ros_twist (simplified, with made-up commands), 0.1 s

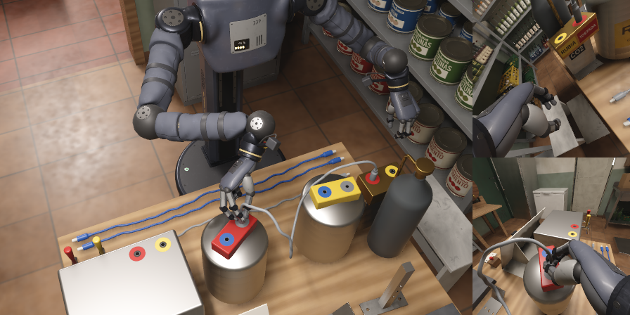R 680 -244 1082, 64 3 -77, 6 -100 2, 0, tips 26 50 120, 27 58 126, 6 68 126, -10 43 56, -22 42 51. L 507 343 957, 0 2 -100, -100 -1 0, 28, tips 15 -25 124, 24 -68 125, 6 -68 126, -10 -40 66, -22 -39 59. Base. Camera 1264 -516 2165, -56 24 -80, 38 93 1

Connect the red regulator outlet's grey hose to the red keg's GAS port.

right_twist: {linear: {x: 0.000, y: 0.000, z: 0.000}, angular: {x: 0.00, y: 0.00, z: 0.00}}
right_gripper: {position: 0.000}
right_thumb: {thumb_x: 0.000, thumb_y: 0.000, thumb_z: 0.000}
right_index: {index_x: 0.000, index_y: 0.000, index_z: 0.000}
right_middle: {middle_x: 0.000, middle_y: 0.000, middle_z: 0.000}
right_ring: {ring_x: 0.000, ring_y: 0.000, ring_z: 0.000}
right_little: {little_x: 0.000, little_y: 0.000, little_z: 0.000}
left_twist: {linear: {x: 0.000, y: 0.000, z: 0.000}, angular: {x: 0.00, y: 0.00, z: 0.00}}
left_gripper: {position: 0.028}
left_thumb: {thumb_x: 0.000, thumb_y: 0.000, thumb_z: 0.000}
left_index: {index_x: 0.000, index_y: 0.000, index_z: 0.000}
left_middle: {middle_x: 0.000, middle_y: 0.000, middle_z: 0.000}
left_ring: {ring_x: 0.000, ring_y: 0.000, ring_z: 0.000}
left_little: {little_x: 0.000, little_y: 0.000, little_z: 0.000}
cmd_vel: {linear: {x: 0.000, y: 0.000}, angular: {z: 0.00}}
